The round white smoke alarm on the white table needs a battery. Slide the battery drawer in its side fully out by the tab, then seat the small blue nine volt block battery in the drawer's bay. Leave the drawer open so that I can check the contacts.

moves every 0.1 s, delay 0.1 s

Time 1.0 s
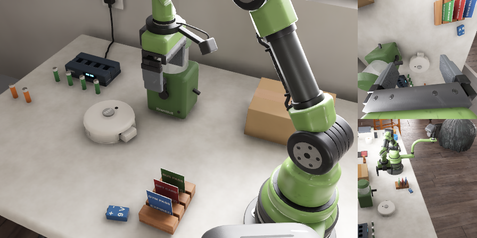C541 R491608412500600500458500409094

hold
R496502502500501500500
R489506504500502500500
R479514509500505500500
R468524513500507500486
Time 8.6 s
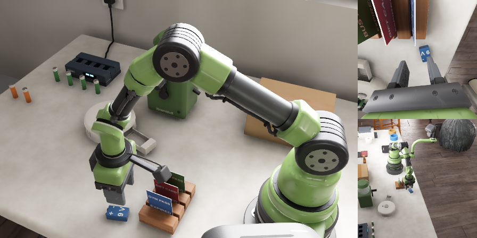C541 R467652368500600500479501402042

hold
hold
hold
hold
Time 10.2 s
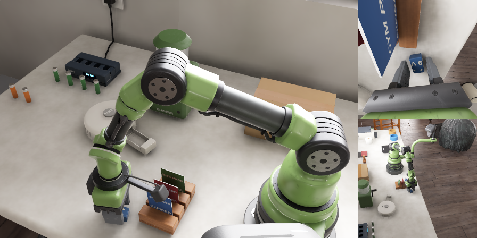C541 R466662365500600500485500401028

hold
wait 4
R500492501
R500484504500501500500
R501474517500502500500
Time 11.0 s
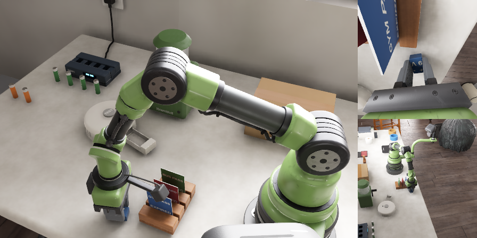C541 R466661365500600500485500401024

R503470532500505500500
R505473549500510500500
R506480561500515500500
R507488569501518500500
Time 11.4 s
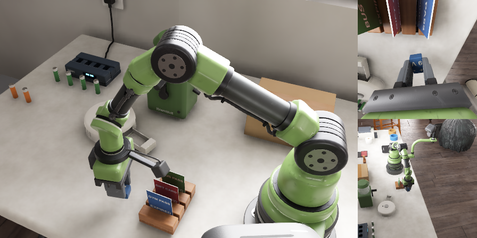C541 R467652375500600499479499402024

R507493572501520500500
R507497573501521500500
R507500572501522500500
R507503568501522500500
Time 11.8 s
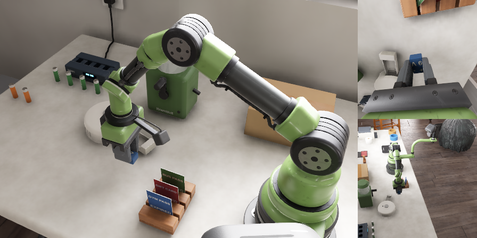C541 R469650398500600499458499409024

R507505560501521500500
R505508546501517500500
R503509531501512500500
R502508517500507500500
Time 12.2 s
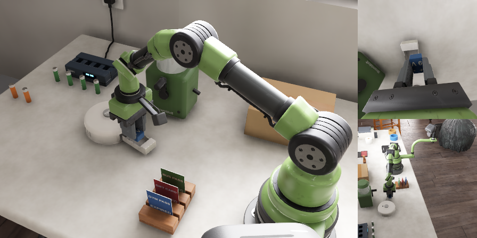C541 R471651416500600500439500421024

hold
hold
hold
hold
R500503500
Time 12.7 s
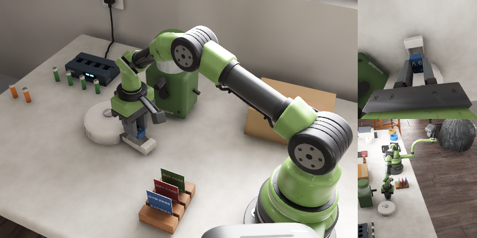C541 R472653419500600500436500423024

R500506499
R500511499
R500513500
R500514500
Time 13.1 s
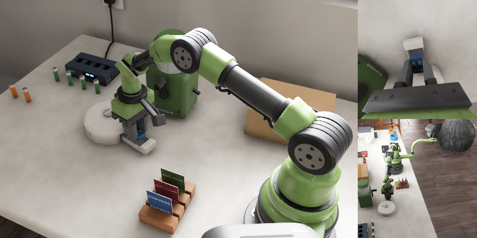C541 R472655419500600500436500423024

R500512500
R500510500
R500507500
hold
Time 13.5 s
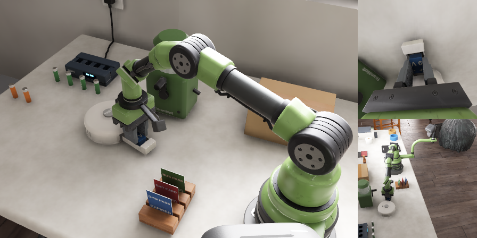C541 R472659419500600500436500423024

hold
hold
hold
R500500500500501500510
hold
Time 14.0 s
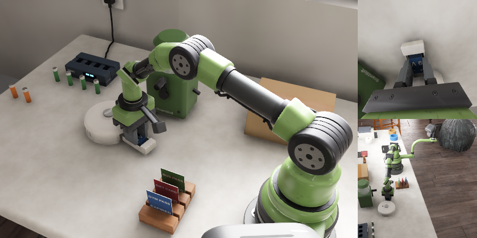C541 R472660419500600500436500423024

hold
hold
R500498500
R500493500
R501484499500500500508
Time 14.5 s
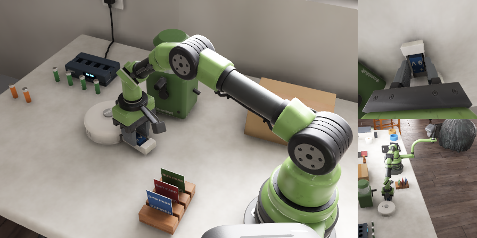C541 R472660419500600500435500424034

R503474498
R504466497500499500514
R506461495
R506462495500500500514
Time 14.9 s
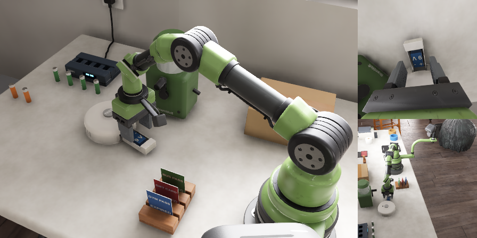C541 R472653418500600500435500424056

R505469496
R503479498
hold
hold
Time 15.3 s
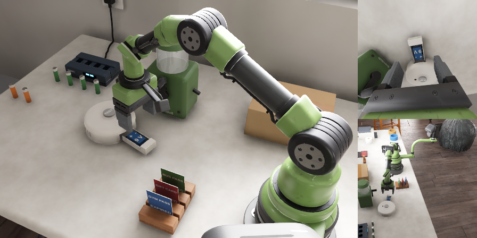C541 R474643417499600500435500424070

hold
hold
hold
hold
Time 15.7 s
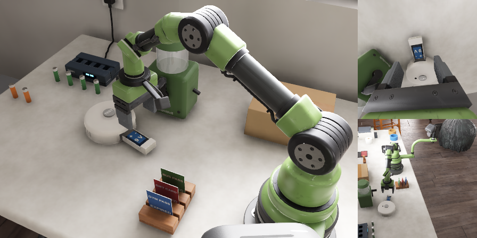C541 R474641417500600500435500424070

hold
hold
hold
hold
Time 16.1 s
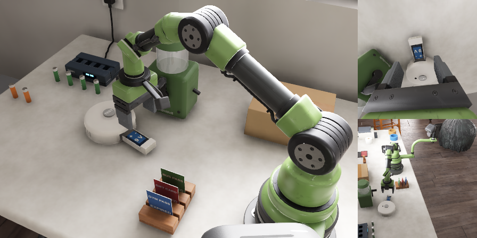C541 R474641417500600500435500424070

hold
hold
hold
hold
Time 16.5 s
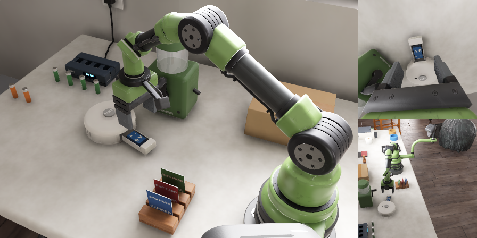C541 R474641417500600500435500424070

done
